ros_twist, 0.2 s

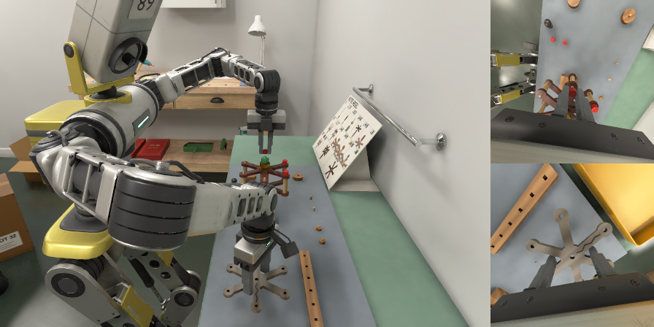R 390 -194 844, 0 0 -100, -51 -86 0, 62. L 413 187 990, 0 0 -100, 100 0 0, 14. Base. Camera 383 -716 1386, -3 90 -44, 100 4 0

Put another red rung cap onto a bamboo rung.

right_twist: {linear: {x: 0.000, y: 0.000, z: 0.000}, angular: {x: 0.00, y: 0.00, z: 0.00}}
right_gripper: {position: 0.058}
left_twist: {linear: {x: -0.001, y: -0.003, z: -0.047}, angular: {x: 0.00, y: 0.00, z: 0.00}}
left_gripper: {position: 0.000}
cmd_vel: {linear: {x: 0.000, y: 0.000}, angular: {z: 0.00}}
